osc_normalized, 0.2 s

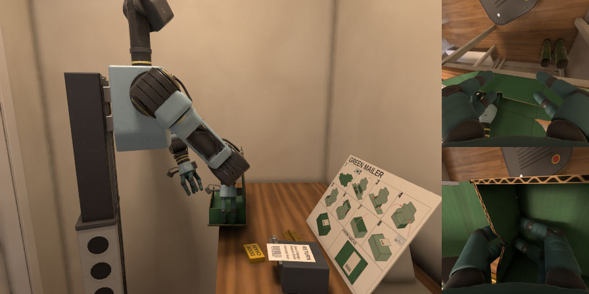R 328 -8 798, -13 -35 -93, 31 87 -37, 0, tips 18 -4 127, 19 11 128, -19 3 123, -19 -11 127. L 245 189 856, 26 -43 -87, 45 85 -29, 63, tips 19 39 123, 19 -40 125, -19 -39 123, -19 39 124. Base. Camera 19 -887 1260, 30 94 -19, 95 -31 -1

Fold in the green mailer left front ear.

[0.000, 0.000, 0.000, 0.000, 0.000, 0.000, 1.00, 0.000, 0.000, 0.000, 0.000, 0.000, 0.000, 0.000, 0.000, 0.000, 0.000, 0.000, 0.000, 0.101, 0.107, 0.012, -0.097, 0.175, -0.048, 0.08, 0.000, -0.035, 0.003, 0.000, 0.074, -0.005, 0.000, 0.062, 0.007, 0.000, -0.056, 0.008, 0.000, 0.000, 0.000]
